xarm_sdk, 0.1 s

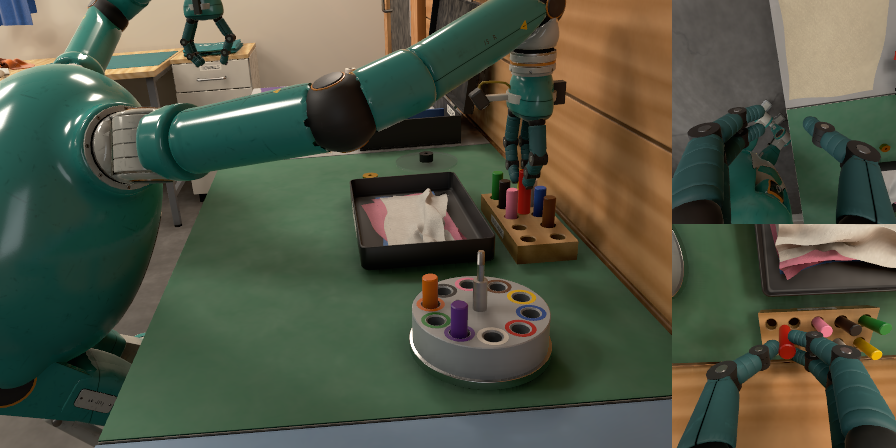R 529 -575 121, 0 0 -100, 54 84 0, 8, tips 0 -13 145, 12 12 146, -12 12 147. L 426 245 232, 1 0 -100, 71 -71 0, 42, tips 0 30 146, 12 -29 147, -12 -29 146. Base. Camera -164 -1115 433, 51 76 -40, 81 -58 -7
right.set_servo_cartesian([528.5, -575.4, 121.5, 179.8, 0.0, 147.2])
right.set_gripper_position(54)
right.move_thumb(0.0, -12.7, 145.0)
right.move_index(11.5, 12.4, 146.1)
right.move_middle(-11.5, 12.3, 146.7)
left.set_servo_cartesian([426.2, 244.7, 232.3, 179.8, -0.5, 45.1])
left.set_gripper_position(282)
left.move_thumb(0.0, 30.0, 145.5)
left.move_index(11.5, -29.0, 146.7)
left.move_middle(-11.5, -29.0, 146.5)
base.move(0.0, 0.0, 0.0)

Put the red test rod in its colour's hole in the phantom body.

right.set_servo_cartesian([510.1, -595.5, 137.6, 179.8, 0.0, 146.0])
right.set_gripper_position(0)
right.move_thumb(0.0, -3.8, 141.5)
right.move_index(11.5, 6.5, 143.7)
right.move_middle(-11.5, 4.5, 143.9)
left.set_servo_cartesian([426.1, 244.6, 232.4, 179.8, -0.5, 45.1])
left.set_gripper_position(283)
left.move_thumb(0.0, 30.2, 145.5)
left.move_index(11.5, -29.3, 146.7)
base.move(0.0, 0.1, 0.0)
